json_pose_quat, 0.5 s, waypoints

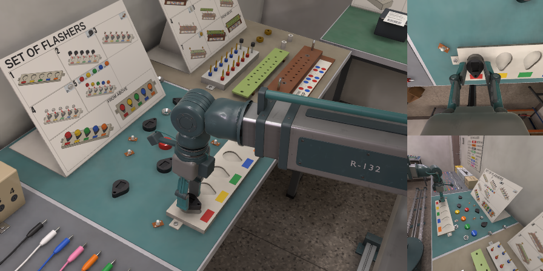R 538 61 48, 0 0 -100, -1 -100 0, 37. Camera 213 649 771, 35 -69 -63, -86 -50 6
{"arm": {"position": [0.538, 0.061, 0.048], "rotation": [0.001, 1.000, -0.004, 0.000], "gripper": 0.037}}

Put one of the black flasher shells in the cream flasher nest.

{"arm": {"position": [0.537, 0.059, 0.038], "gripper": 0.027}}
